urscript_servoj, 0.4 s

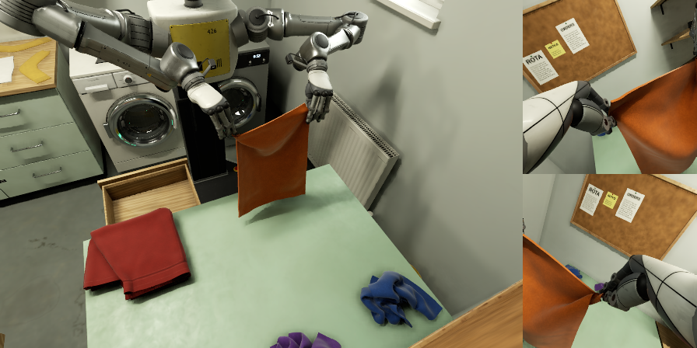R joints 118 63 -119 137 23 -53 125, 595 -53 1212, 33 24 -91, 91 17 37, 0, tips 19 50 133, 28 58 137, 6 47 131, -11 51 131. L joints 53 83 -51 140 36 -55 80, 595 222 1187, 33 -23 -91, -91 16 -38, 0, tips 19 -52 133, 28 -60 137, 5 -41 130, -11 -51 132. Torso joints 786. Base. Camera 1200 -234 1748, -59 29 -75, 39 92 5
servoj([2.0621, 1.0979, -2.0718, 2.3842, 0.4055, -0.9223, 2.1869]) # right
rq_move(255) # right
set_thumb([0.019, 0.050, 0.133]) # right
set_index([0.028, 0.058, 0.137]) # right
set_middle([0.006, 0.047, 0.131]) # right
set_ring([-0.011, 0.051, 0.131]) # right
servoj([0.9235, 1.4402, -0.8930, 2.4422, 0.6218, -0.9634, 1.3983]) # left
rq_move(255) # left
set_thumb([0.019, -0.052, 0.133]) # left
set_index([0.028, -0.060, 0.137]) # left
set_middle([0.005, -0.041, 0.130]) # left
set_ring([-0.011, -0.051, 0.132]) # left
set_torso([0.786])
set_base([0.000, 0.000, 0.0000])

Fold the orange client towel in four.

servoj([2.0569, 1.0934, -2.0723, 2.3711, 0.4070, -0.9141, 2.1848]) # right
set_thumb([0.024, 0.086, 0.110]) # right
set_index([0.018, 0.028, 0.123]) # right
set_middle([0.005, 0.042, 0.128]) # right
servoj([0.9269, 1.4317, -0.8974, 2.4295, 0.6249, -0.9621, 1.3915]) # left
set_thumb([0.024, -0.088, 0.110]) # left
set_index([0.018, -0.029, 0.122]) # left
set_middle([0.005, -0.039, 0.128]) # left
set_ring([-0.011, -0.052, 0.132]) # left
set_base([-0.097, 0.000, 0.0032])
